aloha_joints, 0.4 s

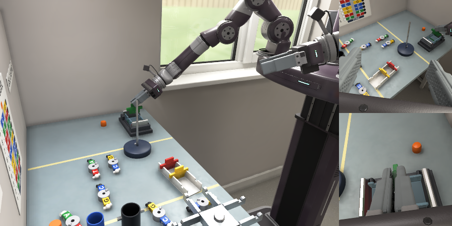R joints 23 46 87 4 -69 -24 -130, 628 -341 115, 82 6 -57, 7 -100 0, 7. L joints 24 -12 41 131 -71 -58 -167, 410 147 385, 73 -55 -40, -64 -75 -13, 94. Torso joints 864. Base. Camera 902 644 537, -37 -83 -42, -92 39 4
[0.412, -0.211, 0.709, 2.278, -1.236, -1.008, -2.913, 1.00, 0.405, 0.795, 1.514, 0.079, -1.198, -0.414, -2.261, 0.07, 0.864, 0.000, 0.000, 0.000]

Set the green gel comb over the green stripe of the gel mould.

[0.412, -0.208, 0.714, 2.276, -1.233, -1.010, -2.919, 1.00, 0.400, 0.833, 1.487, 0.076, -1.176, -0.414, -2.282, 0.00, 0.865, 0.000, 0.000, 0.000]
